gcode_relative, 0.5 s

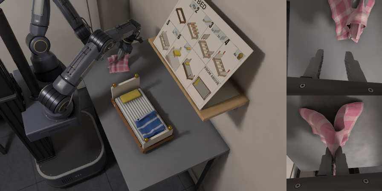R 477 86 844, -44 0 -90, 1 -100 0, 4. L 371 123 863, 32 0 -95, 1 -100 0, 38. Base. Camera 138 -1022 2019, 25 54 -81, 91 -40 1

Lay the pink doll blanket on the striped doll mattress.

T1 G91 G1 X-1.4 Y-0.3 Z31.7 A0.0 B0.0 C0.0 S5.0
T2 G91 G1 X-0.7 Y77.8 Z30.2 A-0.2 B2.8 C0.1 S80.2
